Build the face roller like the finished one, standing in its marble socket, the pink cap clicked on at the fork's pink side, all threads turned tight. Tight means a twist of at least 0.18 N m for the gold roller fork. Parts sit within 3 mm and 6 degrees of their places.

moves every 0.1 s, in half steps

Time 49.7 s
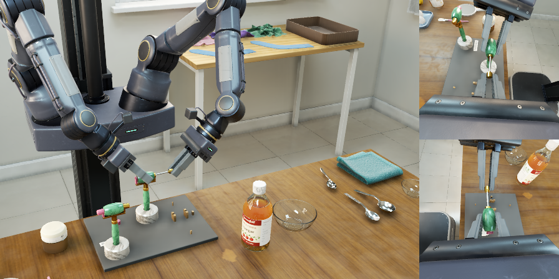C526 R466663524567573513542478412025e391555544 L481662532435570469457500590011e515564603

L487498497
L488498496
L488498496
L488498496
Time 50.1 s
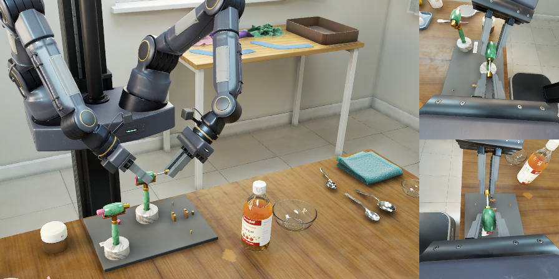C526 R466663524567573513542478412025e391555544 L478662530435569469457500590011e514564602

L488498496
L487500497
L487500497
L488498496
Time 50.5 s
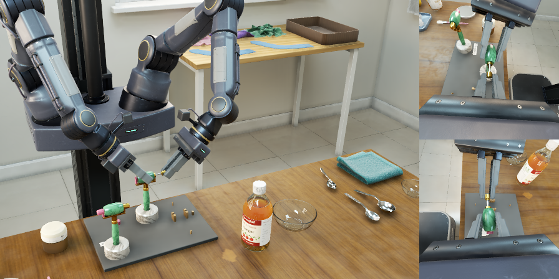C526 R466663524567573513542478412025e391555544 L476662529435569469457500590011e513564601

L488498496
L488498496
L490498497
L490498497
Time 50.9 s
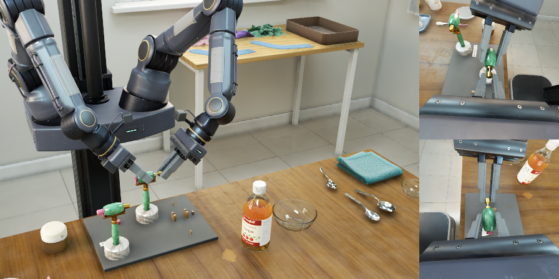C526 R466663524567573513542478412025e391555544 L474662528435570469457500590011e512564600

L487498497
R500498503 L487498497
R504498505 L488498496
R506498505 L488498496
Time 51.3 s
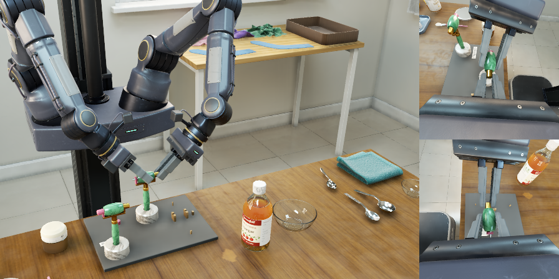C526 R466663524567573513542478412025e392555544 L472662527435570469457500590011e511564599

R508500506 L487500497
L485500496
hold
hold
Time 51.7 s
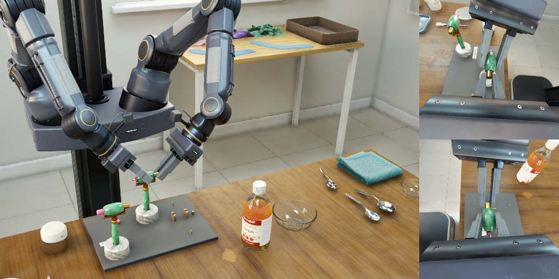C526 R466663524566574512541478412025e392555544 L471662527436570469457500590011e511564598

hold
R504498508 L493498502
R499500504501498498515 L501498506499500502510
R498500503 L504498505499500502509
hold
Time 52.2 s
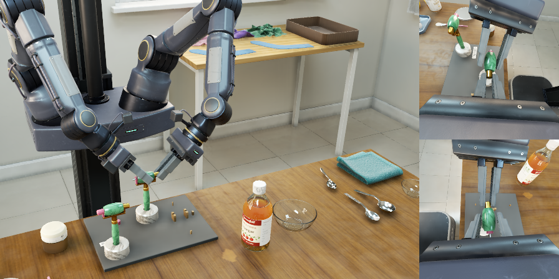C526 R466663524566574513542478412032e391555544 L472662527435570469457500590011e512564599

hold
R499498502
L499498502
R497496500
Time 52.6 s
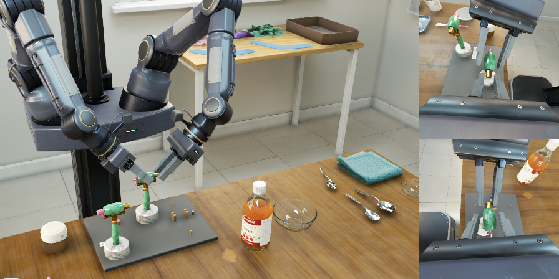C526 R466663524567573513542478412040e391555544 L472662527435569469457500590020e512564599

R487486500 L500498503495500509500
R474474498497500500500 L505498504491500518500
R454470500488500503500 L506498505489500527500
R437476506475498506500 L504496505485500532500
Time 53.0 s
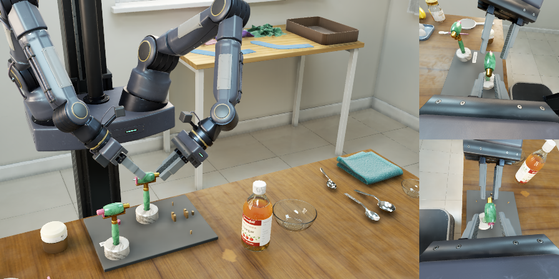C526 R459658524566575509542473413040e387551547 L473662528426557465457500590020e518569601

R424488509459490514500 L504496505482500536500
R427502512450480522500 L503494502481500538500
R440512509445470525500 L502496501482500539500
R448520505442462529486 L502496501482500539500
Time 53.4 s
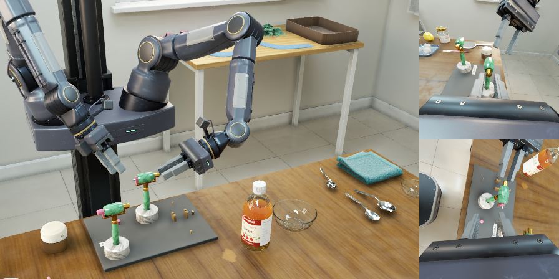C526 R445659525554583489560453435040e378544554 L473661528414530459457500590020e529583604

R457526500444458530500 L499496502482500536500
R466528499448452531500 L499496502483500535480
R475530496451450530500 L497496500487500530500
R482532494452448529500 L497498500489500524500
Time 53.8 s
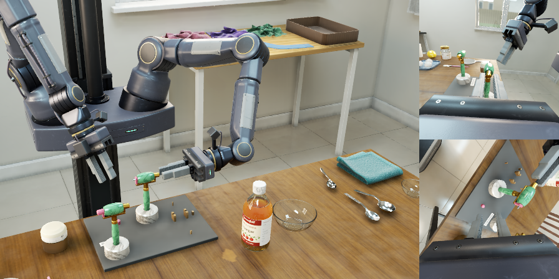C526 R439665524542587473586452480026e378545553 L473661528410505457457500590009e534599606

R488532493454446527500 L496498502492498514500
R493534489455444526500
R499536489454442523500 L496498502500500500500
R504540485456442521500 L497498500
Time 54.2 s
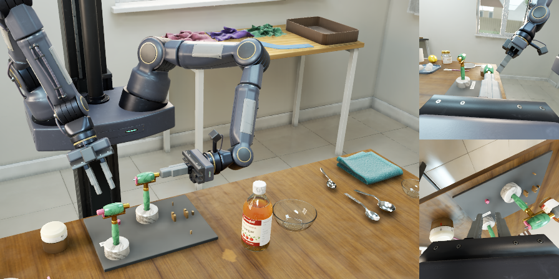C526 R438673522541583462590470531026e383550547 L473661528410500457457500590000e535603606

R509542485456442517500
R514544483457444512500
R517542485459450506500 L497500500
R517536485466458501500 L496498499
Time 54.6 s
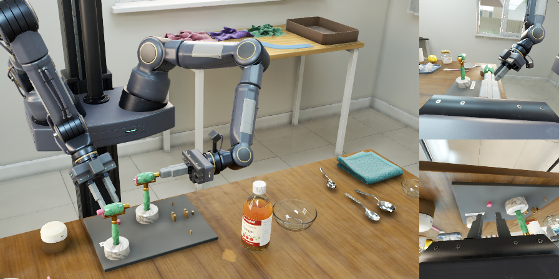C526 R442681518550574455572492568026e389562537 L473661528410500457457500590000e535603606

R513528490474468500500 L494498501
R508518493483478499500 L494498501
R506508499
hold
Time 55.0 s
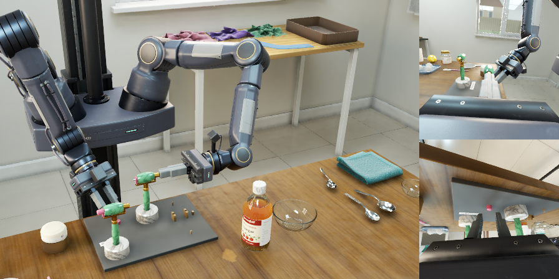C526 R444685517556569455563500578026e390570532 L472661528410500457457500590000e535603606

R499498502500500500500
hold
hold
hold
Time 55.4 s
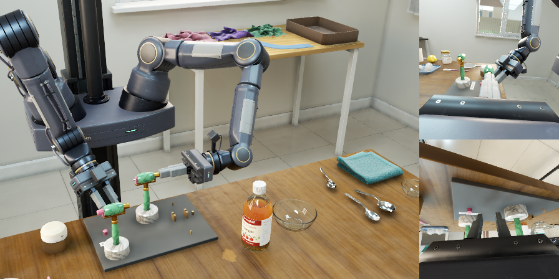C526 R443685517556569455563500578026e390569532 L472661528410500457457500590000e535603606

R495500494500506500500
R493500487500514500500
R489498479500522500500
R484498472500528500500
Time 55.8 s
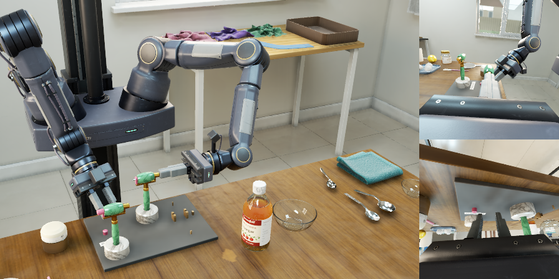C526 R442685513551570449571499570026e392569532 L472661528410500457457500590000e535603606

R480498467499532502500
R482498468499532502500
R487498475498526499500
R489498481500520500500
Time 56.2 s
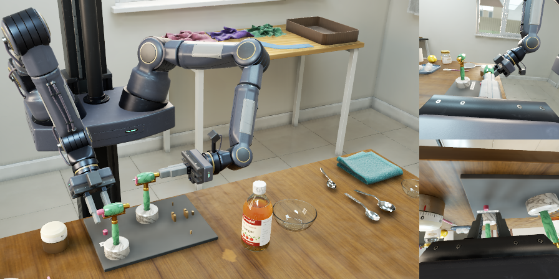C526 R439685507539569440584500555026e396569534 L473661528410500457457500590000e535603606

R492498491500510500500
R497498498
hold
hold
R502506497500500500497
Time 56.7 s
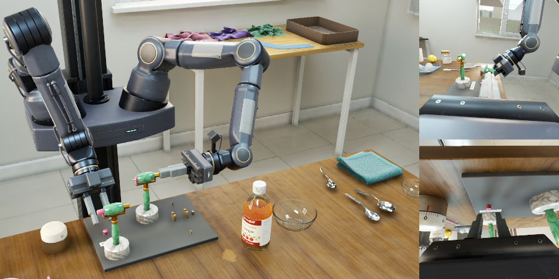C526 R438685506538569439585500552026e397569534 L472661528410500457457500590000e535603606

R505514491
R504518488
R504518488
R505518491
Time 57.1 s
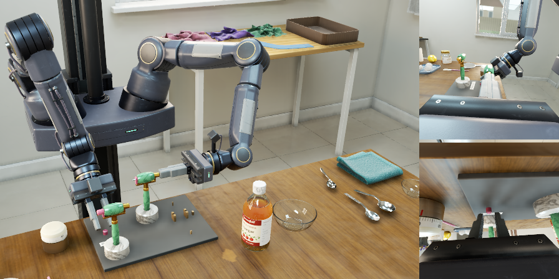C526 R440688504538569439585500552023e398572533 L472661528410500457457500590000e535603606

R503516492
R502508497
hold
hold
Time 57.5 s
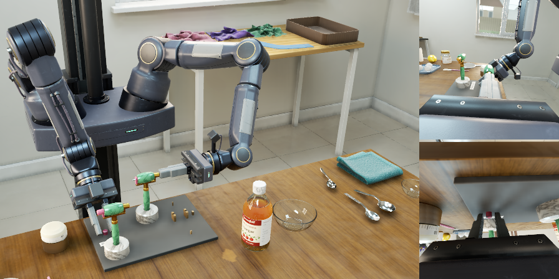C526 R440691503537570439585500552023e399574532 L472661528410500457457500590000e535603606

R499498502500500500477
hold
hold
hold
hold
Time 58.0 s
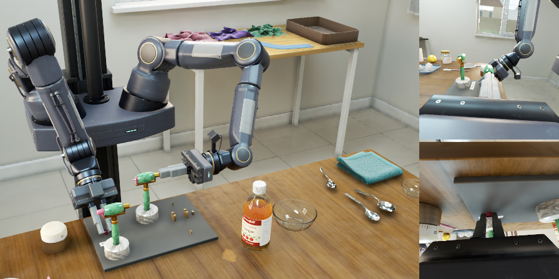C526 R440691503537570439585500552011e399574532 L472661528410500457457500590000e535603606

hold
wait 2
R499482502501502498500
R496466505505506496500
R493458512519516489500
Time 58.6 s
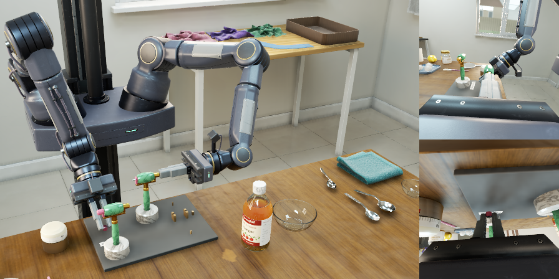C526 R440686504537571440587497549011e398571533 L473661528410500457457500590000e535603606

R491458518535528481500
R492458524548540474500
R495456526555546469500
R499458527557546466500
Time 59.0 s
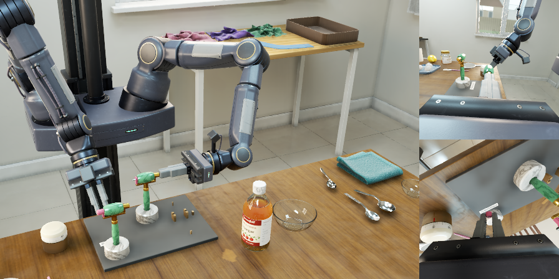C526 R439678508536582456593468517011e386560538 L472661528410500457457500590000e535603606

R503460525558546464500
R509462525558546464500
R516464522560544465500
R518468519561542467500
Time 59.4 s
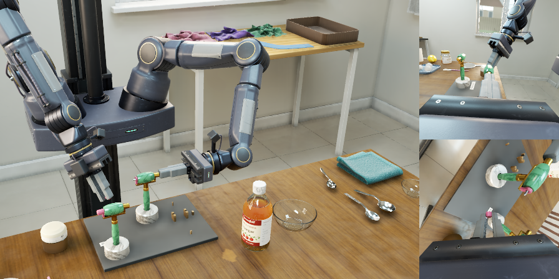C526 R441670513547586479580448468011e377553542 L472661528410500457457500590000e535603606

R521468519563542465500
R524472518564538466500
R528474516564536466500
R527478514559530470500
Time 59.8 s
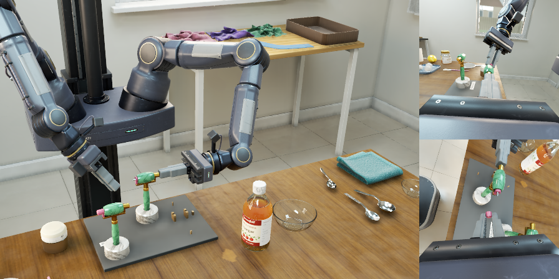C526 R447665516564577501553457427011e375553542 L472661528410500457457500590000e535603606

R529482512550524475500
R531488509534516483500
R531494509517508491500
R519496508
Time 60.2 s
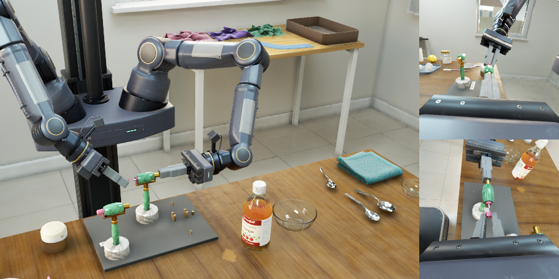C526 R452663517572569510541469414011e375557538 L472661528410500457457500590000e535603606

hold
hold
hold
hold
R502500501
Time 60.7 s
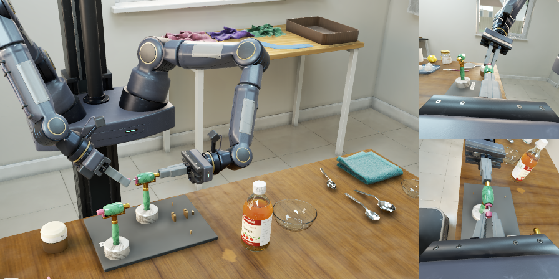C526 R453663518572568510541469414011e375557538 L472661528410500457457500590000e535603606

R504500501 L502500501
R508498503 L503500500
R508498506
R509498507
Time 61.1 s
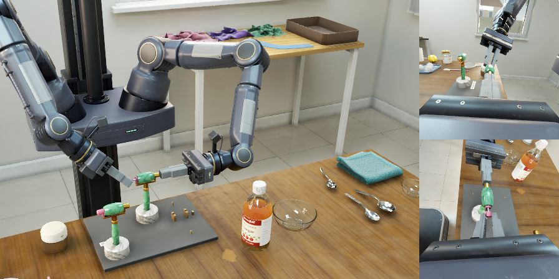C526 R455663518572569510541469414011e376557538 L473661528410500457457500590000e535603606

R509500507
R508498506
hold
hold
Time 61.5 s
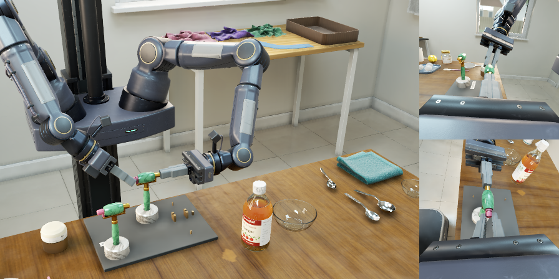C526 R456663519572569510541469414011e377557538 L473661528410500457457500590000e535603606

hold
R499500502500500500510
R499500502500500500508
hold
hold
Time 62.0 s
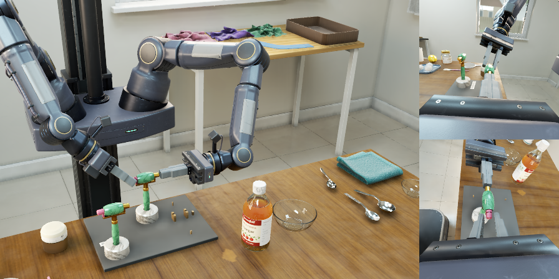C526 R456663519572569510541470414020e377558538 L473661528410500457457500590000e535603606

R497498500503496492500
R493496499510492477500
R490496497518486461500
R491494498524482450500
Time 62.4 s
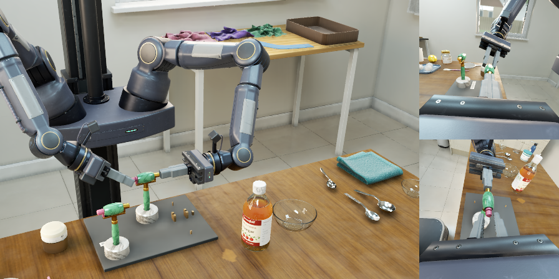C526 R456662519580556519542469414019e372564533 L473661528410500457457500590000e535603606

R493494499526480444500e467602439
R493494499527480442500
R494494501526482444480
R498494503522484452500
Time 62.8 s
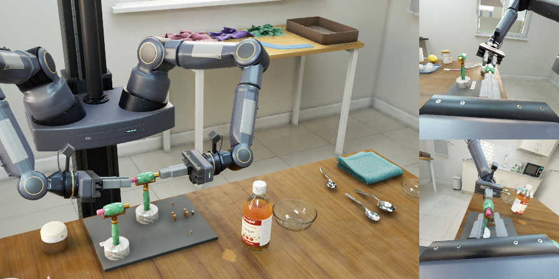C526 R454661518591512540541469414019e366586521 L473661527410500457457500590000e535603606

R501494506516490467500
R502496504507496485500
R502498504
R505498504
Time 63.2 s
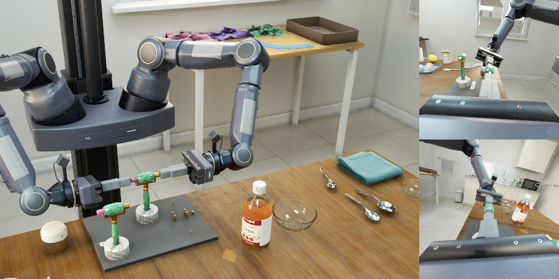C526 R455661519590500543541469414000e366596519 L473661528410500457457500590000e535603606

R508500506 L497498500
R509498507 L493498499
R511498509 L488498499
R514498511 L482498496
R517498514500498500500 L478498496
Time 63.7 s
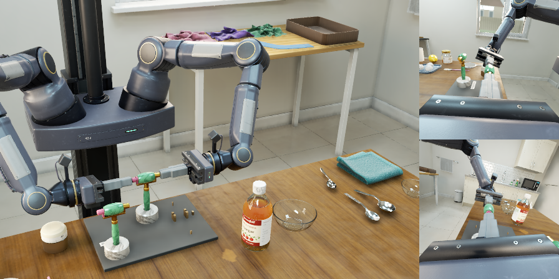C526 R456661519591500542540469414000e366596519 L473661527410500456456500590000e535603606

R521498516 L474496495
R524498518 L472496494
hold
hold
R508498509 L487498500
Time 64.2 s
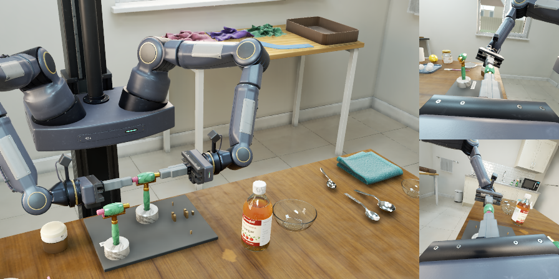C526 R456661519591500542540469414000e366596519 L473661527410501456456500590000e535603606

R494498501499498502540 L504496505501502498540
R481492492495500514500 L520492510505502486500
R468484485486500527500 L531486516512500474500
R465476486480500542500 L532476517519500459500
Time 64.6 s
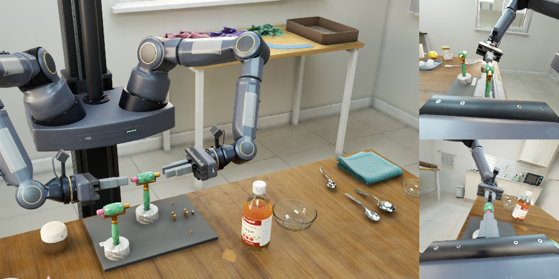C526 R452660518590510543544469416000e365588521 L476660529410510457457500590019e535596607

R469474488475500552500 L528472516525500448500
R470468487474500556500 L529468515526500444500
R471472488475500552500 L526472515525500448500
R476476489480500542500 L524476511520500458500
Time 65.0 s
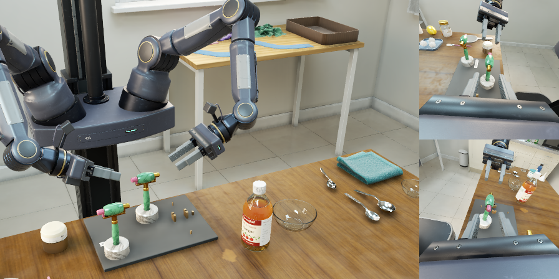C526 R446654515579549537555473421040e369564532 L482654532421549462457500590040e524569609

R482482494487500530500 L517482508513500470500
R490492497493500515500 L509490505507500485500
hold
L499500502
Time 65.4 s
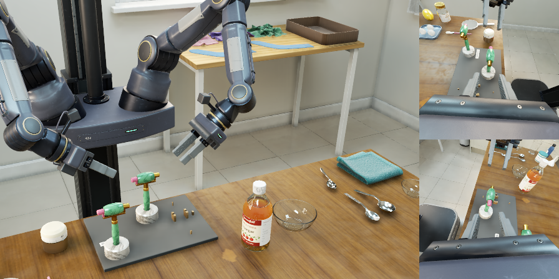C526 R444652514571562534558476422040e372558538 L485652533429561466456500590040e518562610

R500498503
hold
hold
hold
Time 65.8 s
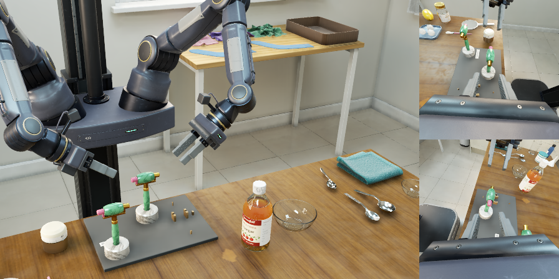C526 R444652514571562534558476422040e372558538 L485652533429561466457500590040e518562610

R500498503
hold
hold
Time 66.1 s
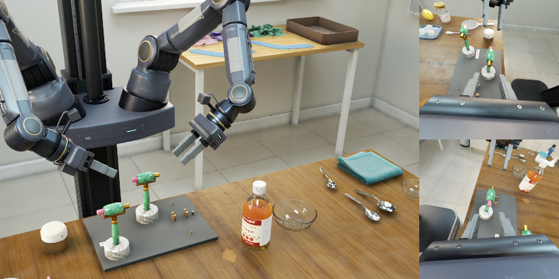C526 R444652514571561534558475422040e372558538 L485652533429561466457500590040e518562610

hold
hold
hold
hold
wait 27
done
